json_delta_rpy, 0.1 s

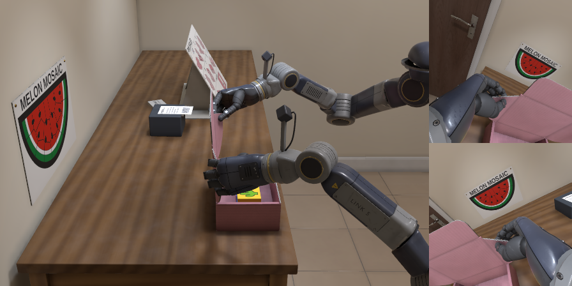R 640 -148 970, 39 81 -44, 90 -43 1, 0, tips 16 44 121, 22 56 124, 4 57 124, -13 57 122, -28 58 110. L 642 134 969, 37 -82 -44, -91 -41 0, 0, tips 18 -45 121, 25 -56 125, 5 -58 124, -12 -59 121, -27 -61 109. Base. Camera 643 1075 1464, 1 -91 -42, -100 -1 -1

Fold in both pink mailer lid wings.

{"right": {"position": {"x": -2.5, "y": 1.3, "z": 0.1}, "rotation": {"roll": 0.2, "pitch": 0.0, "yaw": -3.7}}, "left": {"position": {"x": -2.4, "y": -1.4, "z": 0.0}, "rotation": {"roll": 0.1, "pitch": 0.2, "yaw": 3.6}}}
